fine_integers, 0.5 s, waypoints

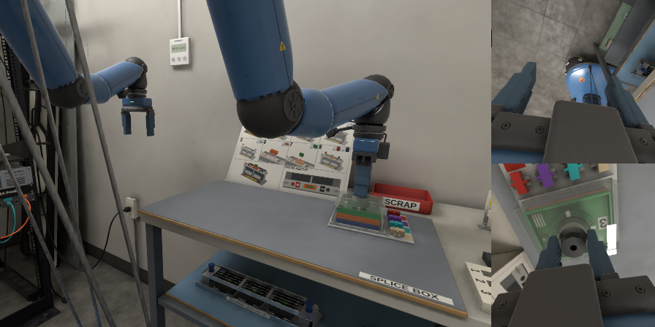R 456 -447 89, 0 0 -100, -98 18 0, 37. L 568 308 178, 0 0 -100, 0 -100 0, 94. Base. Camera -188 -376 261, 93 32 -20, 33 -94 3
45585,-44653,8950,20130,-24084,29,3661,56843,30750,17769,-31416,0,5,9400,0,0,0

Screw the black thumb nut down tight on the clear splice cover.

45614,-44656,8936,29414,-10996,50,3661,56891,30749,17730,-31416,0,3,9400,10,-32,-3
